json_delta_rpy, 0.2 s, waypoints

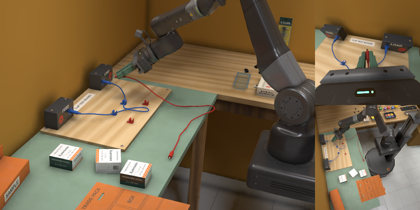R 702 -118 915, 75 28 -61, 35 -94 0, 10. Base. Camera 19 1468 1662, 28 -85 -45, -94 -34 5

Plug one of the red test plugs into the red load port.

{"arm": {"position": {"x": 12.6, "y": -49.2, "z": -4.0}, "rotation": {"roll": -0.3, "pitch": -0.3, "yaw": -8.0}, "grip": 0.00}}
